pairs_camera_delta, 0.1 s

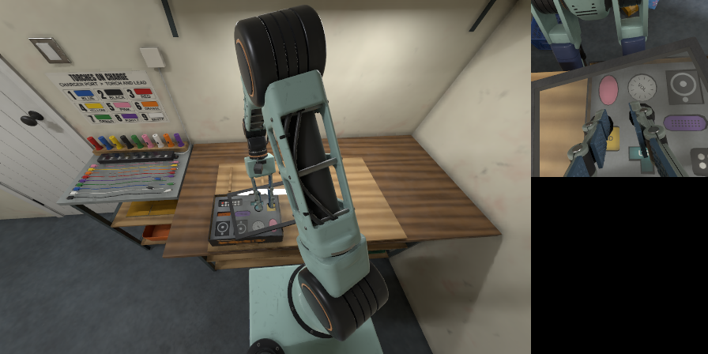R -1 98 671, 13 92 37, -96 21 -20, 29. Base. Camera 725, 0 -63 -78

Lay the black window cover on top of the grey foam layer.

position x=-47 y=+7 z=-4 rotation rx=-2.5 ry=+5.8 rz=+5.6 grip=-9 | base forward=+0 left=+0 turn_left=+0.0
